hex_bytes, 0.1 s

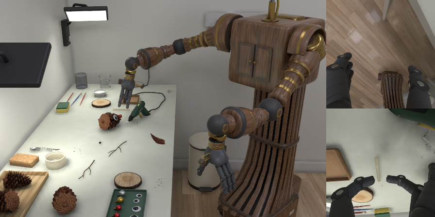R -225 797 1999, -20 98 -1, -3 -1 -100, 24, tips 0 -22 129, 23 102 129, 0 20 131, -23 102 129. L 192 798 1186, 0 100 0, -67 0 74, 126, tips 0 76 145, 23 -74 147, 0 -74 147, -23 -74 147. Camera 860, 0 39 92, 100 0 0

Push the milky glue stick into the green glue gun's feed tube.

7E57FA83E800800800D15800800800800800800800800800800800800800800800800800800000800800800800800800800800800800800800
